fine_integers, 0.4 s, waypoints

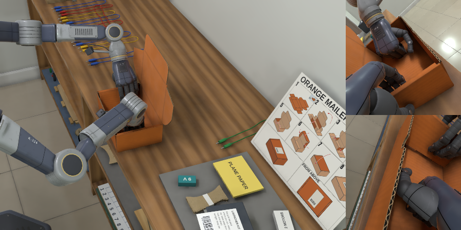R 562 -63 785, -3 -15 -99, 28 95 -16, 0, tips 55 91 68, 21 42 63, 3 41 65, -10 38 58, -20 38 54. L 594 112 838, -1 -7 -100, 4 100 -7, 33, tips 16 -27 124, 21 -74 126, 4 -75 125, -12 -77 121, -28 -73 109. Base. Camera 191 -1183 1925, 33 68 -65, 92 -40 4
56160,-6297,78454,-4414,-30886,2467,0,5483,9095,6764,2101,4240,6346,298,4111,6469,-967,3773,5823,-2033,3814,5432,59437,11181,83805,-573,-31349,1118,3252,1583,-2737,12377,2113,-7446,12578,397,-7532,12517,-1246,-7661,12138,-2799,-7285,10906,0,0,0

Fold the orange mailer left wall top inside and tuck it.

56245,-6290,78385,-4412,-30875,2464,0,5495,9078,6813,2097,4188,6389,786,4144,6391,-1019,3647,5927,-1973,3778,5471,59518,11209,83745,-560,-31353,1121,1308,1572,-3556,12189,2112,-6754,12455,397,-7127,12426,-1247,-7601,12137,-2794,-7166,10906,-44,-75,-2
